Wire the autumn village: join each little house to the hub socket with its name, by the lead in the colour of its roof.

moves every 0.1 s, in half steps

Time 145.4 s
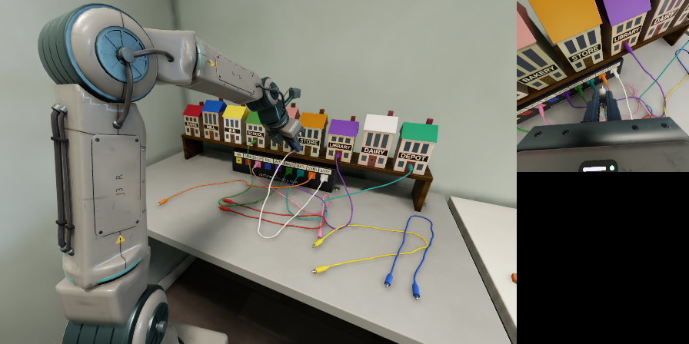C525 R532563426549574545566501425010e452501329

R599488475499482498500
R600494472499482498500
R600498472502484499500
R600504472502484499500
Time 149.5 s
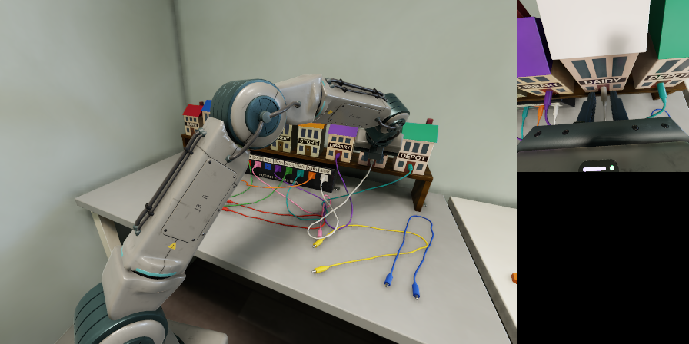C525 R588569421529573562591500458024e494520343

R463474475500480500500
R445472470498472501500
R433474471498466501500
R426480478500462500500
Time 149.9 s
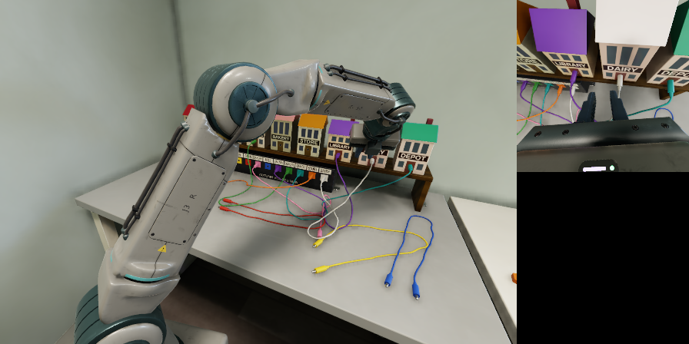C525 R577564416517573566597500475024e490514336

R425488484500462500500e476482480
R425490487498462501500
R425494487498462501500
R425496487498462501500
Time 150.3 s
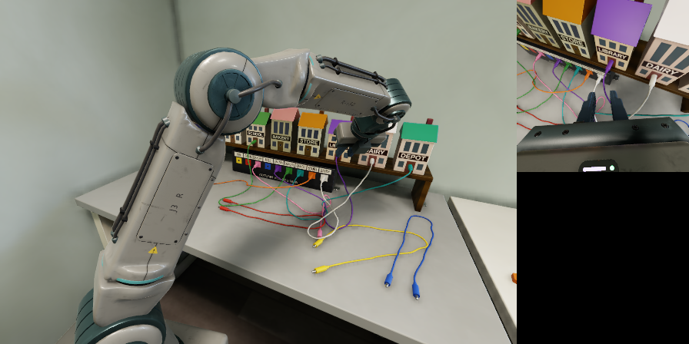C525 R559562412496573568600500507024e485511331

R424498489498462501500
R422502493498462501500
R424504492500462500500
R422504493500462500500
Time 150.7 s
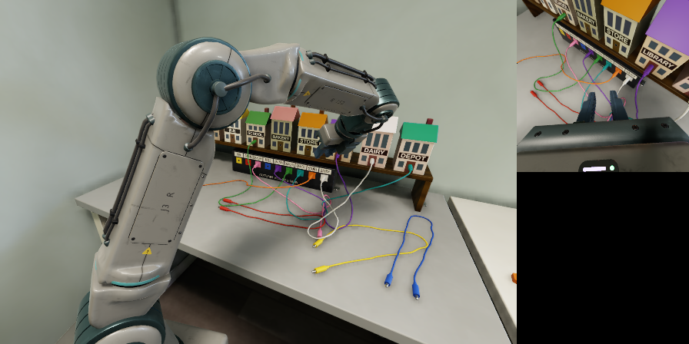C525 R542562410477574564594499535024e481508329

R423504495498462501500
R424506497498462501500
R424510497500464500500
R423508498500464500500
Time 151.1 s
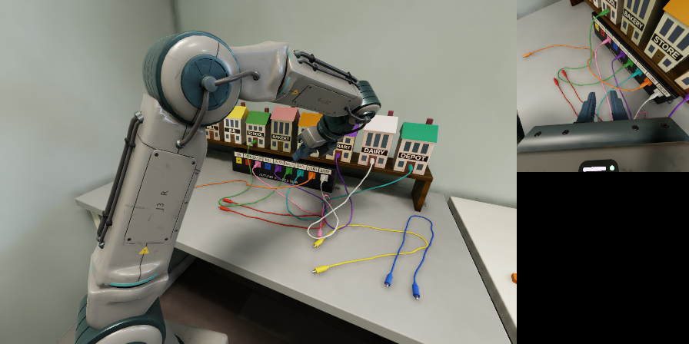C525 R525564409461574555581499559024e478507328

R423508498499462498500
R427512500499462498500
R425514501498462501500
R424512499498462501500
